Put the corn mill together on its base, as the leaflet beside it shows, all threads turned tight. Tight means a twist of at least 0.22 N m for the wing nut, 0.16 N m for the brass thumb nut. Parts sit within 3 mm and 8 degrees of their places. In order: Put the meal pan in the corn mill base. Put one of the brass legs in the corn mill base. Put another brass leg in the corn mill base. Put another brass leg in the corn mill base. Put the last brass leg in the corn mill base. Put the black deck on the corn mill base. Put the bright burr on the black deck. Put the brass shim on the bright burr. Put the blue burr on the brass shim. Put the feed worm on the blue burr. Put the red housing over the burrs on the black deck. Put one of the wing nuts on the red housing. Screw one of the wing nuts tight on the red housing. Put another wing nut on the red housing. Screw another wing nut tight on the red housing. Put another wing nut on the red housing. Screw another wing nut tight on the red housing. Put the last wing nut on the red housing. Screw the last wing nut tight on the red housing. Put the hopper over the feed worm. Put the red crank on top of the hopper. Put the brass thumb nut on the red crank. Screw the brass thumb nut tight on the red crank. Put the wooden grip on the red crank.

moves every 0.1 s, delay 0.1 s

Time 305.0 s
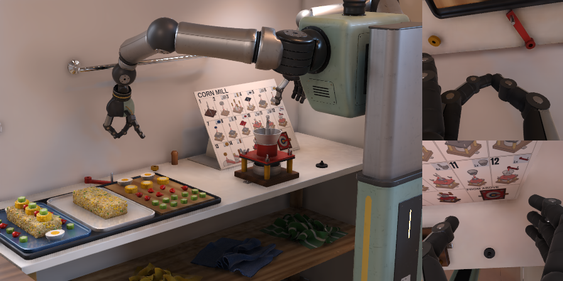C515 R577635902483597519576500565091t500445645i523554647m500554647r477554647e660545879 L425649814483594531412500452000t500506643i523419645m500495644r477421645e474556730

L495522488501505496500t500506499i500488492m500499498r500488493
L491532482502507493500t500518501i500482488m500483502r500483490
L490536480503508492500t500520502m500479504r500478485
L492531481503507494500t500515502m500483503r500485490
L495521487502505496500i500496497m500493501r500490493
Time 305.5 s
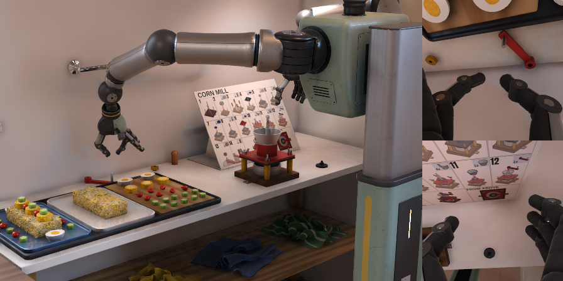C515 R576635902483597519576500565091t500445645i523554647m500554647r477554647e660545879 L422664807496594535408511462025t500522644i523405636m500479646r477404635e473564729

L498511492501503498500t500502501i500496496r500495496
L500505497i500496496m500501500
hold
Lt500499500i500494495
Lm500501500
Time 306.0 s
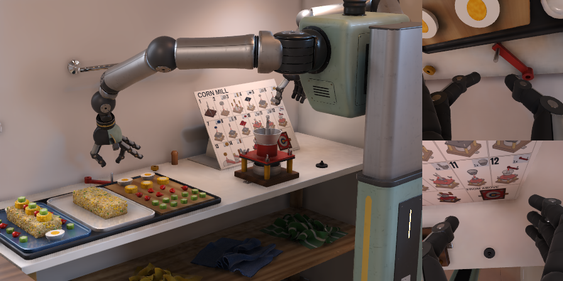C515 R577634902483597519576500565091t500445645i523554647m500554647r477554647e660545879 L420669804500593536407514466032t500526645i523403634m500476647r477398629e473568730

Lt500499500
Lm500501500
L502510499t500498500m500501500
L502525500t500499500
L501529500
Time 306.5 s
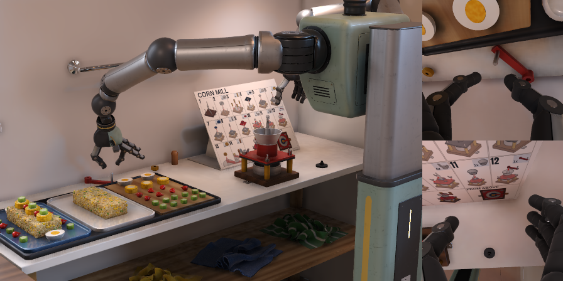C515 R577634902483597519576500565091t500445645i523554647m500554647r477554647e660545879 L421672804500593536407514466029t500524645i523397629m500477647r477398629e473569731

L501525500
L501515499
hold
hold
hold
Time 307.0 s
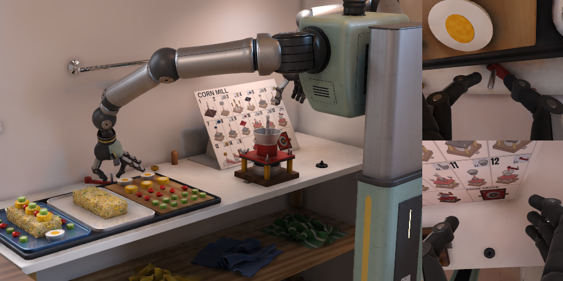C515 R577634902483597519576500565091t500445645i523554647m500554647r477554647e660545879 L421682804500593536407514466029t500524645i523397629m500478647r477398629e474577735

Lm500501500
Lt500496500m500504500
Lm500505500
Lt500496500m500505500
Lt500496500m500505500
Lt500496500m500505500
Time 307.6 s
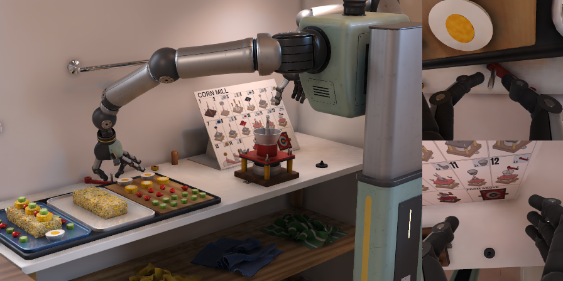C515 R577635902483597519576500565091t500445645i523554647m500554647r477554647e660545879 L421682804500593536407514466021t500521645i523397629m500482647r477398629e474577734

Lt500496500m500505500
Lt500496500m500505500
Lt500496500m500505500
Lt500496500m500506500
Lt500496500m500500499
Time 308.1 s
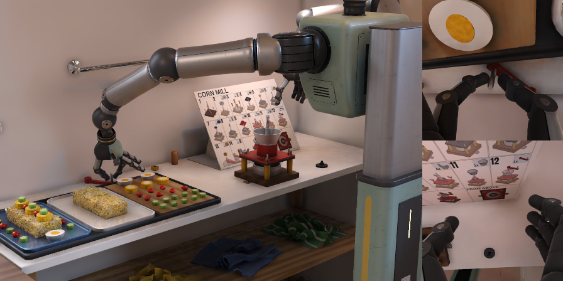C515 R577634902483597519576500565091t500445645i523554647m500554647r477554647e660545879 L421682804500593536407514466009t500515645i523397629m500488647r477398629e474577734

Lt500496500
Lt500497499i500501500m500507497r500501500
Lt500495497i500503503m500515494r500503503
Li500506505m500514495r500507506
Li500506505r500507506
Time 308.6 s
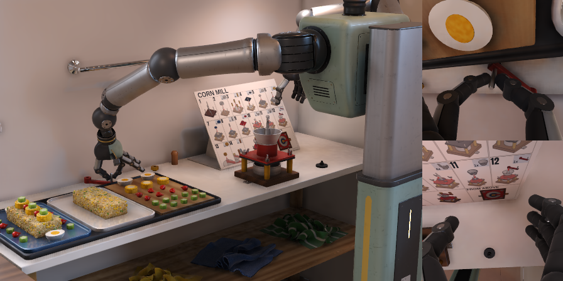C515 R577634902483597519576500565091t500445645i523554647m500554647r477554647e660545879 L421682804500593536407514466004t500513645i523399630m500491646r477400632e474577734

Lt500493497i500508506m500510496r500508506
Li500506505
Li500503502m500510496r500504503
Lt500492497i500501501m500511496r500504503
Lm500511495
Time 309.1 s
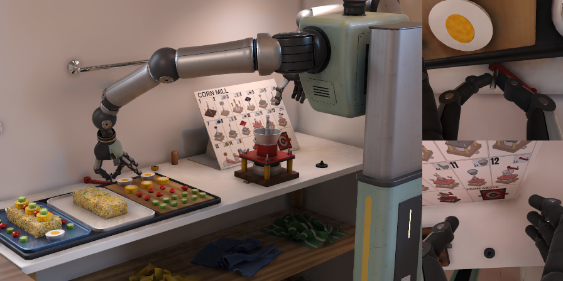C515 R577634902483597519576500565091t500445645i523554647m500554647r477554647e660545879 L421682804500593536407514466003t500513644i523410640m500492646r477409639e474577734

Li500502501m500512495r500501501
Lt500492497i500501501
Li500501501
Lt500491496i500502501m500513494
Li500501500
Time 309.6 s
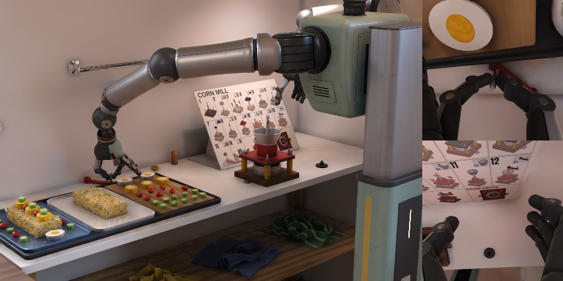C515 R577634902483597519576500565091t500445645i523554647m500554647r477554647e660545879 L421682804500593536407514466003t500513644i523411640m500493646r477412641e474577734

L503498502500497500500i500499499
L506498505500493500500t500490496m500514494
L509498507501490500500m500514493
L510498508501489500500
L510498510500487500500m500515493
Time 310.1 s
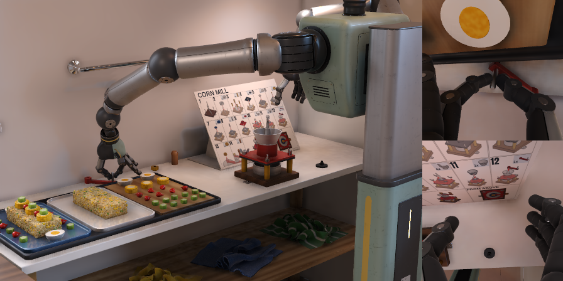C515 R577635902483597519576500565091t500445645i523554647m500554647r477554647e660545879 L422682806497593537411514457003t500513644i523416643m500493646r477412641e474576733

L511498511500485500500e500498504
L513498512500484500500t500489496
L513498513500484500500t500489495m500516492
L513499513500483500500
L512499512500483500500t500488495
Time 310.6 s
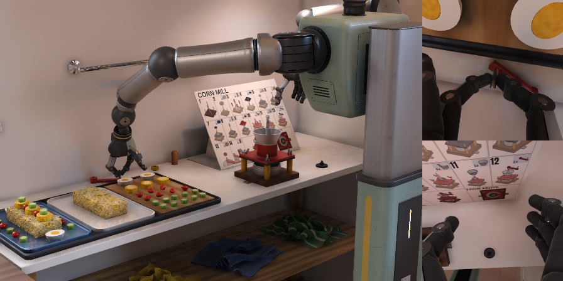C515 R577634902483597519576500565091t500445645i523554647m500554647r477554647e660545879 L428682813487593534426514434002t500513644i523416643m500493646r477412641e474576732

L512498512500483499500m500517492
L512498512500484499500
L511499511500485500500
L510499509500487500500
L509499509500489500500
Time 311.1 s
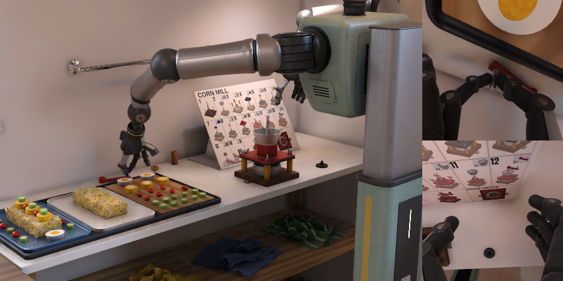C515 R577635902483597519576500565091t500445645i523554647m500554647r477554647e660545879 L433682819477593528450514414002t500513644i523416643m500493646r477412641e475578737

L507499507500491500500
L506499504500494500500
L503499501500497500500
hold
hold
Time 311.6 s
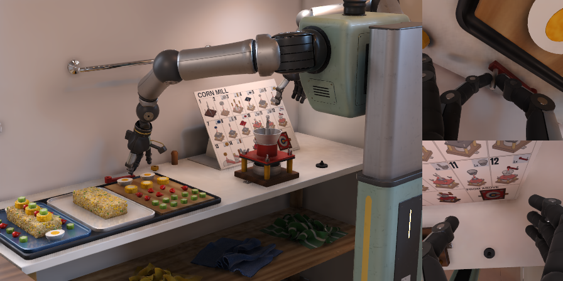C515 R577635902483597519576500565091t500445645i523554647m500554647r477554647e660545879 L437682823473593525463514408002t500513644i523416643m500493646r477412641e476579741

Lt500490496m500515493
Lt500495498i500498499m500507497r500499500
Lt500501500i500499500m500501500
Lm500499500
Lt500501500
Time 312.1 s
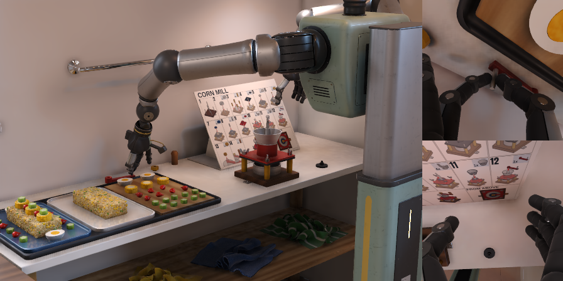C515 R577635902483597519576500565091t500445645i523554647m500554647r477554647e660545879 L437682823473593525463514408004t500513644i523415643m500492647r477412641e476579741

Lt500501500i500501500m500499500
Lt500502500i500497498m500497500r500499499
Lt500506500i500494497m500492499r500496497
Lt500509500i500488492m500489499r500491494
Lt500512500i500490493m500488500r500489492
Lt500513500i500495496m500488500r500491493
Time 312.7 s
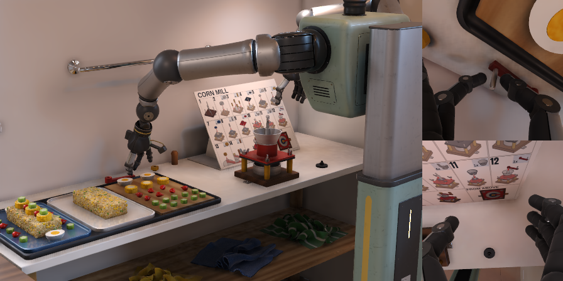C515 R577635902483597519576500565091t500445645i523554647m500554647r477554647e660545879 L436682823473593525463514408024t500522645i523407637m500481646r477404635e476579741

Lt500513500i500496497m500488500r500494495
Lt500513500i500495495m500488500
Lt500513500i500493494m500488500r500498498
Lt500513500i500496496m500488500
Lt500513500m500488500r500499499
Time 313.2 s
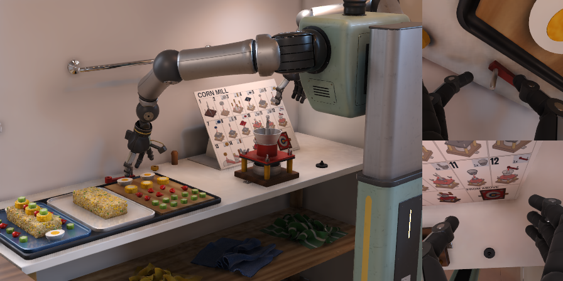C515 R577635902483597519576500565091t500445645i523554647m500554647r477554647e660545879 L436682823473593525463514408056t500538645i523402633m500465646r477399630e476579741

Lt500512500i500496496m500488500r500497497
Lt500512500i500498498m500488500
Lt500512500i500495496m500488500r500497497
Lt500513500i500498498m500489500
Lt500513500i500497497m500489500
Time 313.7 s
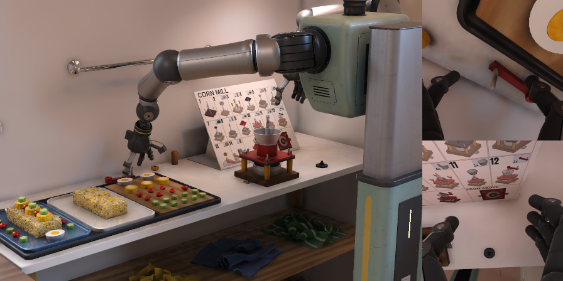C515 R577635902483597519576500565091t500445645i523554647m500554647r477554647e660545879 L436682823473593525463514408090t500555645i523401633m500447647r477399631e476579741

Lt500516499i500496496m500489500
Lt500520497m500489500
L501501496500499500500t500518496
Lt500514496i500495496
Li500498498
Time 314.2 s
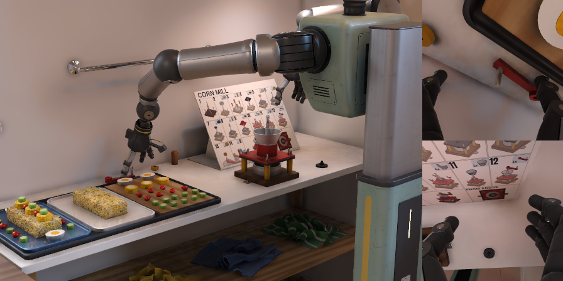C515 R577635902483597519576500565091t500445645i523554647m500554647r477554647e660545879 L436681825473593526462514408119t500568646i523402633m500431647r477400631e476579742

L501502493i500497497
Li500496496
Lt500509497i500496496
L501500493
L501497493
L502494494
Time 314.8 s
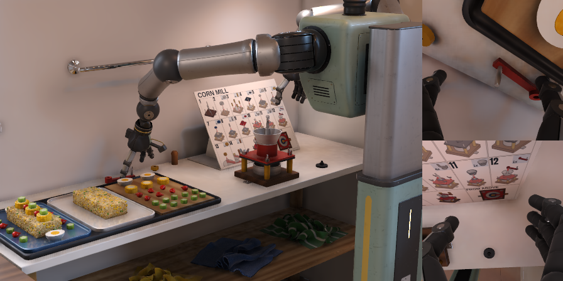C515 R577635902483597519576500565091t500445645i523554647m500554647r477554647e660545879 L436681824473593526462514409120t500568646i523402633m500431647r477400631e476579741

L502493495
L501491497t500503499i500496496
L500491499t500498501
L501492500499502500500t500496501
L501492500499504500500t500496501
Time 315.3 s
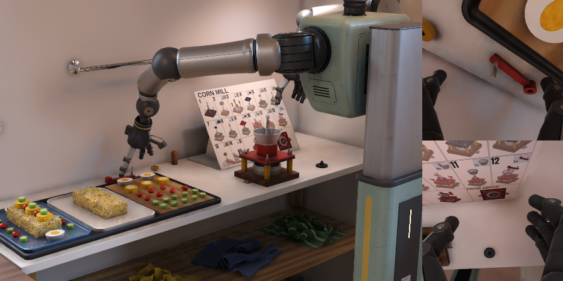C515 R577634902483597519576500566091t500445645i523554647m500554647r477554647e660545879 L436677822473593525464514408126t500575644i523402633m500431647r477400631e475577739

L500491499499506500500i500496496
L499491498499507500500
L499491498499508500500
L498492497499509500500e500491501
L497493496499510500500i500496496e499492503
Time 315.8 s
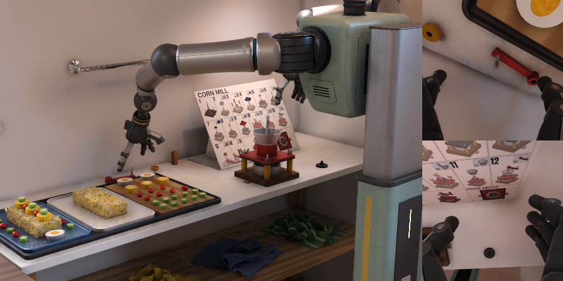C515 R577635902483597519576500565091t500445645i523554647m500554647r477554647e660545879 L436673823476593526453512413123t500571645i523403634m500431647r477400631e475574739

L496493496499510500500e499496503
L495494496498510500500
L495495496498510500500
L495496495498511499500i500496497
L494497495499511499500
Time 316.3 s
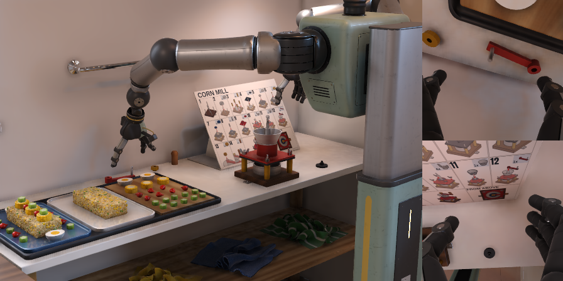C515 R577634902483597519576500565091t500445645i523554647m500554647r477554647e660545879 L433670821482595527435510424122t500571645i523403634m500431647r477400631e474570738

L494497496499511500500
L494498495498510500500i500496496
L494498495498510500500
L494499495498510500500i500496497
L494499495499509500500i500497498
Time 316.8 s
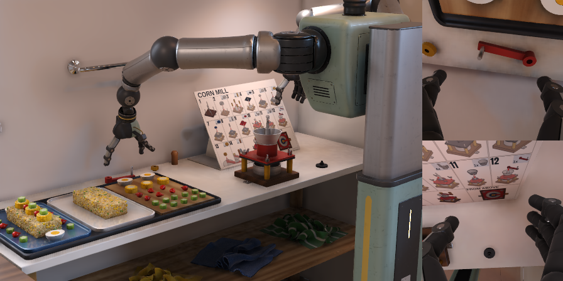C515 R577635902483597519576500565091t500445645i523554647m500554647r477554647e660545879 L430669819488595527422509437122t500571645i523401632m500431647r477400631e475569740

L495499495499508500500i500497497
L495498495499507500500
L495498495499506500500i500498498
L496499496499503500500
hold
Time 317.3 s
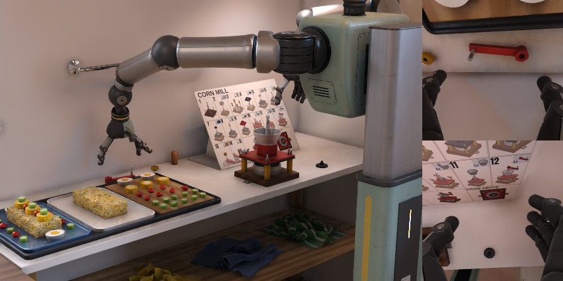C515 R577634902483597519576500565091t500445645i523554647m500554647r477554647e660545879 L426669816493596526414508450122t500571645i523400631m500431647r477400631e476569743

hold
L501499499500500500500
hold
Lt500499500i500498498r500498498
L501508499500499500500t500496500m500504500
L500520499500497500500t500495500m500505500
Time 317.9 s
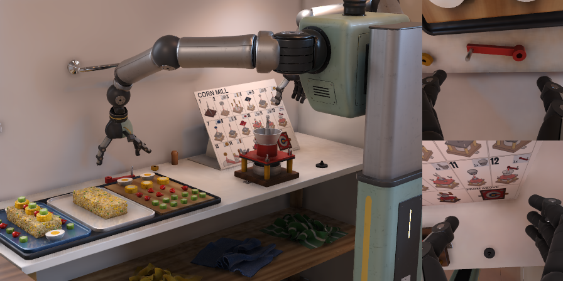C515 R577634902483597519576500565091t500445645i523554647m500554647r477554647e660545879 L426669816493596526414508450122t500570645i523399631m500431647r477400631e476569743

L500527498500497500500i500498498m500505500
L500527498500497500500t500497500m500504500
L501522499t500498500m500504500
L501516499t500498500m500504500
L501509499t500497500m500504500
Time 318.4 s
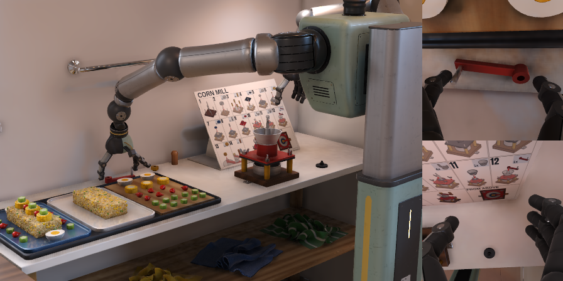C515 R577635902483597519576500565091t500445645i523554647m500554647r477554647e660545879 L425683816493596526416508446108t500565645i523400632m500439647r477400632e478578747

L501503499t500497500m500504500
Lt500497500m500500499
Lt500497500m500499500
Lt500501500m500502501
Lt500494501i500499499m500513502r500499499
Lt500488501i500502502m500524501r500502502
Lt500483502i500505504m500527500r500505504
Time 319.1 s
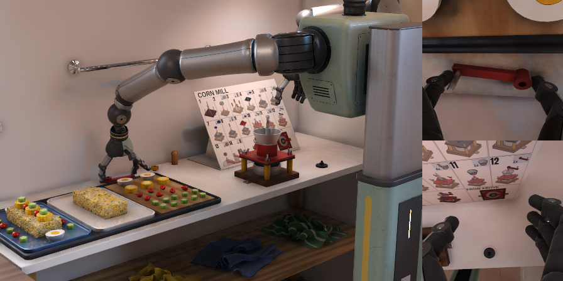C515 R577634902483597519576500565091t500445645i523554647m500554647r477554647e660545879 L425685816492596526416508447101t500561645i523400632m500442647r477400632e478580748

Li500507505r500506505
Lt500482501i500507505m500525499r500506505
Li500507505r500506504
L503487499i500507504
L504471499
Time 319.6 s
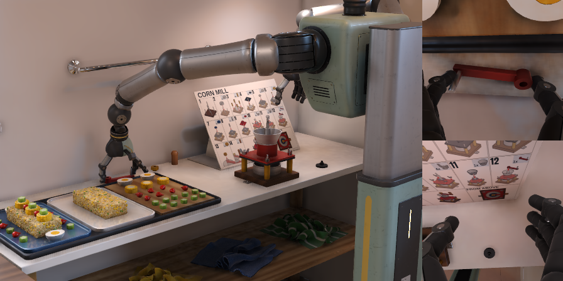C515 R577635902483597519576500565091t500445645i523554647m500554647r477554647e660545879 L426683816492596525416507446098t500560646i523411640m500444647r477413641e478578747

L514459500t500483501i500504502m500526499
L527456501i500505503e492468480
L536459503500499500500i500506503
L542463504
L545466504500499500500
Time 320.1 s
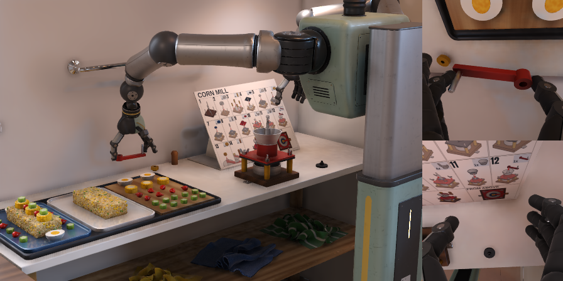C515 R577634902483597519576500565091t500445645i523554647m500554647r477554647e660546879 L438664817491596526416507446098t500560645i523419644m500444647r477415643e474565737

L545467504500498500500i500503501
L545467504
L546467505500499499500
L546468505500498499500
L547470504499498499500e503484507
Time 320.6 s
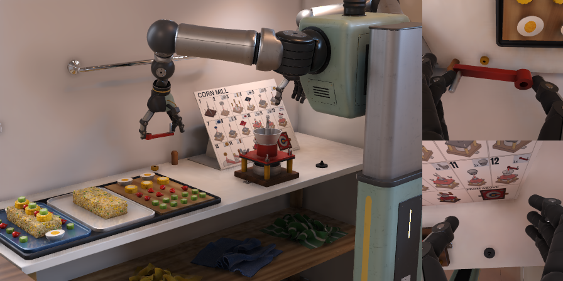C515 R577634902483597519576500565091t500445645i523554647m500554647r477554647e660546879 L462646821490596526418507443098t500560645i523423645m500445647r477415643e473557730

L548473504499498499500e504485512
L550475505e505486515
L550478505500499500500e506487518
L552480505500498500500e508487523
L554483505e511480525
